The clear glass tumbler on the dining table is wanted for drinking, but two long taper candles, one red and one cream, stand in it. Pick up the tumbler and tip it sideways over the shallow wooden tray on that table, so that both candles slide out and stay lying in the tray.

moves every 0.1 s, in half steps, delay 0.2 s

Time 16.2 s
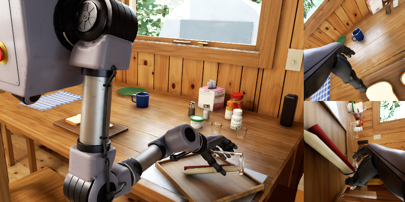C517 R565619454572569488532482593070t515506625i525593627m505590625r485588622l463589609e470590378 L426597599500600500442500419096t515512623i526395624m505394625r484394622l460398603e381574509

R559492480496500489500i501490502r499497500
R557484480498500493500i501488502r499497500
R551472480498500496500i501488502r499497500
R541464482i501488501r499497500
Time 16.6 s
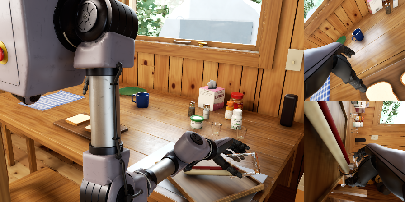C517 R577618450581557486529483594071t515506624i525596627m505589625r485589621l463589609e481589372 L427597599500600500442500419096t515512623i526395624m505394625r484394622l460398603e381574509

R528468489i501487501r499497500
R515478495i501489501r499497500
R507490498i502491502r499496500
Ri502491502r499496500
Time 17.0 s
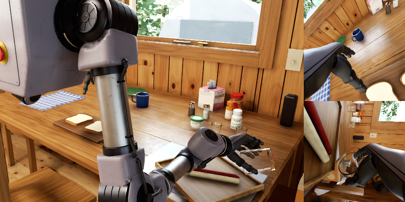C517 R586612446582556485529483594070t515506624i525593627m505590625r485589621l463589609e490587368 L427597599500600500442500419096t515512623i526395624m505394625r484394622l460398603e381574509

Ri502490502r499497500
Ri502488502r499497500
Ri502488502r499497501
R500498506502502504500i502488501r499497501
R502500510504504508500i502488501r499496500
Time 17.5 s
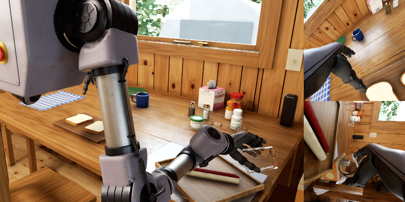C517 R587611446582556485529483594071t515506624i525596627m505589625r485589621l463589609e491587367 L427597599500600500442500419096t515512623i526395624m505394625r484394622l460398603e381574509

R503502518509508518500i502489501r499496500
R503506524512510526500t501537494i502491502r499496500
R504504532512510532500i502492502r499495500
R506502534514512533500i502490502r499496500
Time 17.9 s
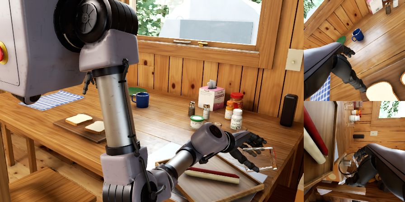C517 R587612448577562485533482593070t515506624i525593627m505590625r486589622l463589609e491588371 L427597599500600500442500419096t515512623i526395624m505394625r484394622l460398603e381574509

R507500535517512533500i502488501r499496500
R506500534518512531500i502488501r499496500
R507500535520514532500i502490501r499496500
R507498535520514532500i502492501r499496500
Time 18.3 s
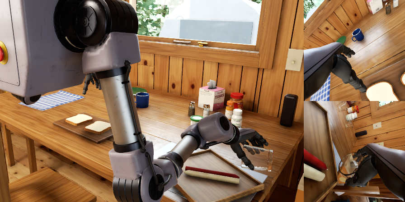C517 R587614455559580487545482587071t514506624i525594627m505589625r486588622l463589609e496589380 L427597599500600500442500419096t515512623i526395624m505394625r484394622l460398603e381574509

R509496536520512532500t503538493i502492501r499495500
R510494535519512530500i502492501r499495500
R510494537521512528500i502492501r499495500
R509494536521512528500i502492501r499495500
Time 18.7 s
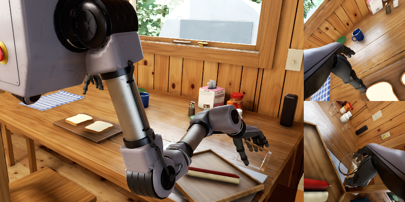C517 R588614462537593495558482580070t514506624i525593627m505590625r485589622l463589609e503588387 L427597599500600500442500419096t515512623i526395624m505394625r484394622l460398603e381574509

R510492537522512529500i502492501r499495500
R511492536524512528500i502492502r499495500
R510494537524514528500i502492502m499483498r499495500
R509496536525514526500t503537494i502491502m499483498r499496500
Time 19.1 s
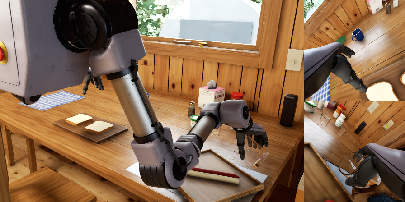C517 R589614470518598505567484573070t514506624i525593627m505590625r485589622l463589609e510586393 L427597599500600500442500419096t515512623i526395624m505394625r484394622l460398603e381574509

R509494536526512525500i502489501r499496500
R511494536526512525500i502488501m499484498r499496500
R511496536526512525500i502490501m499484498r499496500
R510496537528512526500i502492501m499483498r499495500
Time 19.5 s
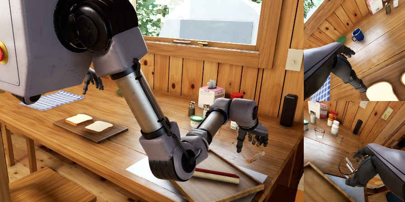C517 R590613479497597525578487562071t514506624i525595627m505590625r486589622l463589609e515583396 L426597599500600500442500419096t515512623i526395624m505394625r484394622l460398603e381574509

R509498536529512525500i503492501m499483498r499495500
R509498536527514523500i503492501m499483498r499495500
R509500536529514522500i503492502m499483498r499495500
R510502537529512522500i503492502m499483498r499495500
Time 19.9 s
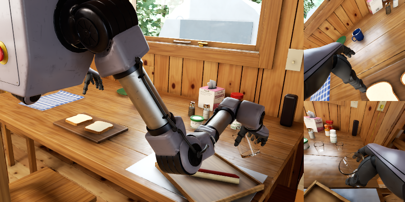C517 R592612488482588545585491552070t514506624i525593627m505590625r485589622l463589609e519581399 L427597599500600500442500419096t515512623i526395624m505394625r484394622l460398603e381574509

R510506537530512520500i503491502m499483498r499495500
R509512536530512520500i502489501m499483498r499496500
R507524535528512519500i503489501m499484498r499496500
R505536531524512515500i503490501m499484498r499496500
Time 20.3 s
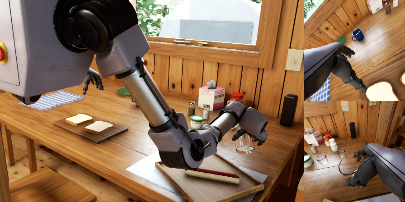C517 R593612496474574562590495544071t514506624i525596627m505590625r486589622l463589609e521579403 L427597599500600500442500419096t515512623i526395624m505394625r484394622l460398603e381574509

R506538521516508509500i503492501m499483498r499495500
R502534510507504504500i503492501m499483498r499495500
R503522503i503492501m499483498r499495500
R500514500t503529497i502494501m499487499r499496500
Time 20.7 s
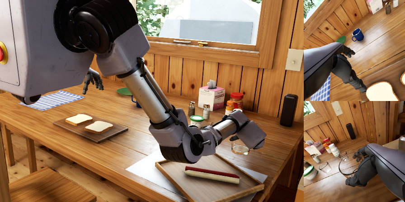C517 R594618504471556578594499535070t514506625i525593627m505590625r485589622l463589609e521578408 L426597599500600500442500419096t515512623i526395624m505394625r484394622l460398603e381574509

R500506500500500500500t501510500i501498501m500496500r500499500
Rt499500500i500501500m500501500r500501500
Rt499500500l500501500
Rt499500500m500501500r500502500l500502500
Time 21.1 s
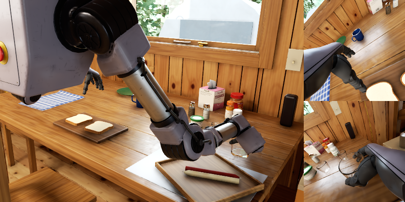C517 R595622504471555578594499535071t515506625i525595627m505590626r485589622l463589609e522577410 L427597599500600500442500419096t515512623i526395624m505394625r484394622l460398603e381574509

Rt499500500i500500501m500501500
Rt499498500m500503500r500503500l499503499
R498502499t500493500i501505499m500506500r499506500l499506498
Rt500487499i501507498m500509500r499509500l498507497
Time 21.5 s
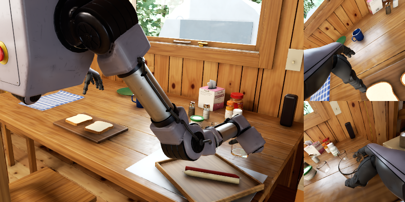C517 R595622504471555578594499535077t514503624i525598627m505592626r485591622l463590609e522577410 L427597599500600500442500419096t515512623i526395624m505394625r484394622l460398603e381574509

Rt501487498i501508497m500509500r499509500l498507497
Rt501494499i501507497r499507500
Rt501500500i501505498r500503500
R500498500t500501501i501506498r500502500
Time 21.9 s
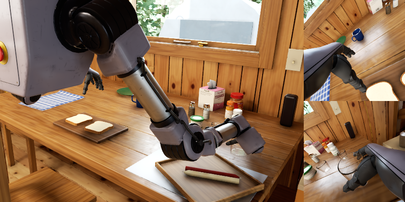C517 R594622504471555578594500535096t515489623i526604625m505602626r484601622l461598605e522577409 L427597599500600500442500419096t515512623i526395624m505394625r484394622l460398603e381574509

R502492494t500498500m500503500r500504500l499502499
R506484487i500501500
R511468472i500498501
R515452460i500497501
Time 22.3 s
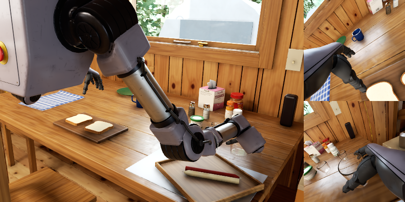C517 R595621503471555578594499535096t515488623i526609623m505605626r484606622l461601604e522578409 L427597599500600500442500419096t515512623i526395624m505394625r484394622l460398603e381574509

R519436450
R520428446
R520422446
R519424450
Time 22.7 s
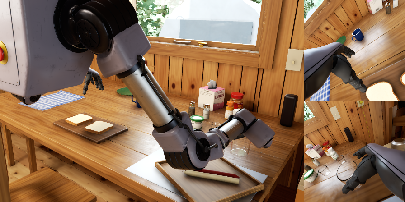C517 R598610495472555578594499534096t515488623i526603625m505606626r484607622l460602603e524578400 L427597599500600500442500419096t515512623i526395624m505394625r484394622l460398603e381574509

R513436464
R508452475
R503476487
R501490496
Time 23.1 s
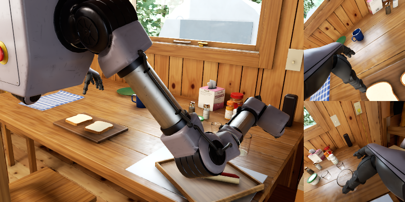C517 R601595485472555578594499534096t515488623i526603625m505606626r484607622l460602603e529575386 L427597599500600500442500419096t515512623i526395624m505394625r484394622l460398603e381574509

hold
hold
hold
hold
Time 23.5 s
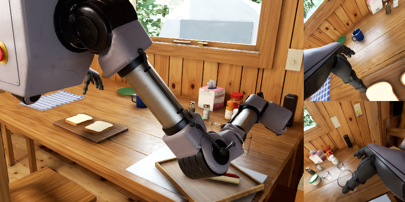C517 R602593484471555578594499535096t515488623i526603625m505606626r484607622l460602603e530574384 L427597599500600500442500419096t515512623i526395624m505394625r484394622l460398603e381574509

hold
hold
hold
hold
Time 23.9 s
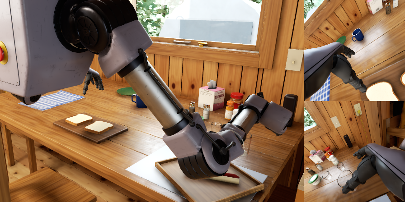C517 R602593484471555578594499535096t515488623i526603625m505606626r484607622l460602603e530574384 L427597599500600500442500419096t515512623i526395624m505394625r484394622l460398603e381574509

hold
hold
hold
hold
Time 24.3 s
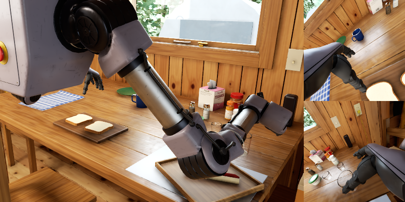C517 R602593484471555578594499535096t515488623i526603625m505606626r484607622l460602603e530574384 L427597599500600500442500419096t515512623i526395624m505394625r484394622l460398603e381574509

done
